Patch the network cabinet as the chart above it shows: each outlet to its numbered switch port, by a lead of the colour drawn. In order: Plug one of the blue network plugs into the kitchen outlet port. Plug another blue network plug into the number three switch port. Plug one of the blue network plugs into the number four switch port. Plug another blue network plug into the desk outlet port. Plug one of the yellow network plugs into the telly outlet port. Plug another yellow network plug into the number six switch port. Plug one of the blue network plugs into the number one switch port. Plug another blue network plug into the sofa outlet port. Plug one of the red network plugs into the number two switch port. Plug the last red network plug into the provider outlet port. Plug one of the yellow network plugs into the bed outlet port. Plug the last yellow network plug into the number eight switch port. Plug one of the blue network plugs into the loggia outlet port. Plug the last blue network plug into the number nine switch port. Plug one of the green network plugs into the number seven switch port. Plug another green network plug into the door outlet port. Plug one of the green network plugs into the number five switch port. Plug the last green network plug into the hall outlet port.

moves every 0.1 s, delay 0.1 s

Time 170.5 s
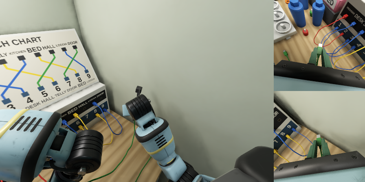C534 R497608359490574566599500515015e542620284 L436605279434574490485500599015e406529268 E478534

hold
hold
R494499504500496500500 L500499510500504500500e506492501
R487499508500491500500 L500499522500508500500e513486502
R481499511500487500500 L501499533500512500500e512488502
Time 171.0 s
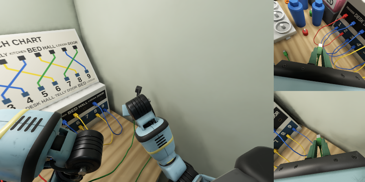C534 R496608359488574566599500517015e542620285 L436605280434574492488500599015e407528268 E478534

R476497513500484500500 L501498539500515500500
R474498514500482500500 L500499541500516500500
R474498515501482500500 L500499542501516499500
R475497515501482500500 L501498543501517499500
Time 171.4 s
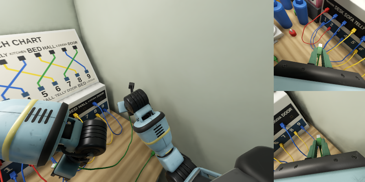C534 R486607365474575561592500539015e541616290 L437605296433574505508501600015e411525269 E478534

R474497514500482500500 L501497543501517500500
R474498514500482501500 L500498542500517500500e501505502
R473498515500483501500 L500499542500517500500
R472499516500483500500 L499499543501517500500
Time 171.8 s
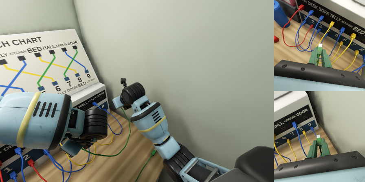C534 R474606371459574552579500562015e539610296 L437604315437574521532501595015e413526270 E478534

R471499517501483500500 L499498542501517500500
R470504518501487500500 L496499534500515499500
R470508519500492500500 L493500524500513499500
R474509517 L493500512501508500500
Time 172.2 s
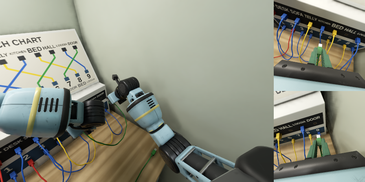C534 R462607379448574542562500578015e535601303 L436603332443574536554500584015e412527271 E478534

R480507514 L497500504
R490504508
R498501503
hold
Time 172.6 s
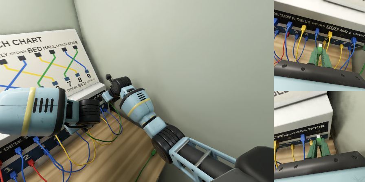C534 R454610385446574540560500580015e529594306 L435603335446574540560500580015e411527270 E478534

hold
hold
hold
hold
